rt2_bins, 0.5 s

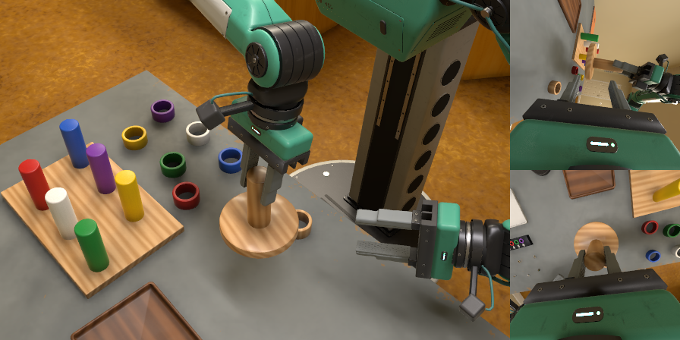R 550 218 215, 19 0 -98, 2 -100 0, 34. L 460 347 166, 59 -79 -15, 5 -15 99, 55. Camera 869 614 791, -43 -54 -73, -78 62 0

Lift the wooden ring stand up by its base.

0 129 116 138 129 127 123 198 144 83 111 100 119 138 127
